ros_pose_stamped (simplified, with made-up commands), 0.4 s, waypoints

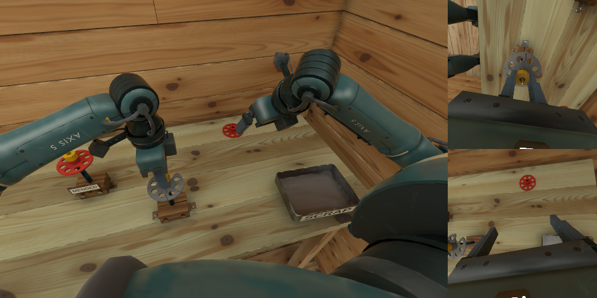R 432 -290 1032, 56 -2 -83, -1 -100 1, 110. L 426 -28 967, 1 0 -100, 98 -18 1, 25. Base. Head -25 46. Camera 103 -34 1353, 64 -30 -71, -42 -91 0
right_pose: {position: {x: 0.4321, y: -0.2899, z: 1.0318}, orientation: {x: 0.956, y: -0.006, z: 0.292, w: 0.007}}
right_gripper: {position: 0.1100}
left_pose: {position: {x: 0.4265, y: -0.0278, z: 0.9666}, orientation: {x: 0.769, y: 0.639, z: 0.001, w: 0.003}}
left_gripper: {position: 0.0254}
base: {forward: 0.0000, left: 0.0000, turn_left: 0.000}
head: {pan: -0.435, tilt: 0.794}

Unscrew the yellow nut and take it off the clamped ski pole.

right_pose: {position: {x: 0.4323, y: -0.2895, z: 1.0321}, orientation: {x: 0.956, y: -0.006, z: 0.292, w: 0.007}}
left_pose: {position: {x: 0.4263, y: -0.0275, z: 0.9657}, orientation: {x: 0.756, y: 0.655, z: -0.001, w: 0.004}}
left_gripper: {position: 0.0005}
base: {forward: -0.0002, left: -0.0001, turn_left: 0.000}
